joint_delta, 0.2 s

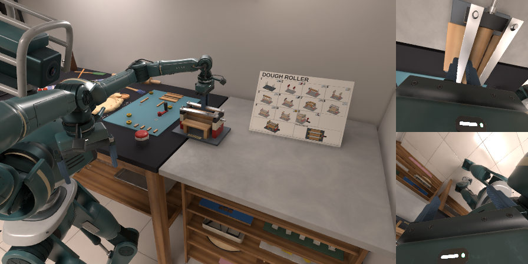R joints 152 40 -104 139 -37 78 -36, 199 -120 1133, 0 -1 -100, -84 -54 0, 110. L joints 99 58 -91 64 -89 98 -23, 526 472 1033, 0 1 -100, -49 -87 -1, 19. Torso joints 398. Base. Camera 469 -648 1573, 2 85 -52, 100 -2 0

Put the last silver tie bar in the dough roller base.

R500500500500500500500500 L500498500494500498494481 B500500500
